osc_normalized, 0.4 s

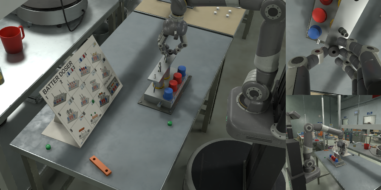R 475 -123 993, 7 1 -100, 99 13 7, 26, tips 0 -24 175, 30 16 176, 0 25 179, -30 16 176. Base. Camera 352 1274 2017, 13 -71 -69, -98 -20 3

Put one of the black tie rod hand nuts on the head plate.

[0.001, 0.001, -0.046, 0.001, 0.001, -0.028, 0.85, 0.000, 0.000, 0.000, 0.000, 0.000, 0.000, 0.000, 0.000, 0.000, 0.000, 0.000, 0.000, 0.000, 0.000, 0.000]
